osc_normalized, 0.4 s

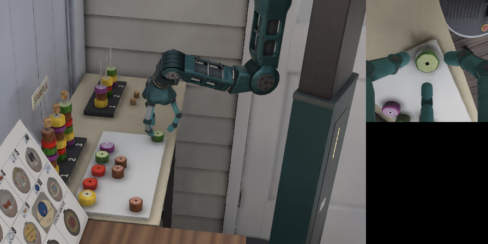R 322 140 56, 0 0 -100, -87 50 0, 54, tips 0 -35 152, 31 18 153, -31 18 153. Base. Camera -451 1400 894, 42 -77 -48, -86 -51 6

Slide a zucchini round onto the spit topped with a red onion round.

[0.002, 0.002, -0.118, 0.000, 0.000, 0.000, 0.41, 0.000, 0.029, 0.000, -0.029, -0.018, 0.001, 0.029, -0.017, -0.006, 0.000, 0.000, 0.000]
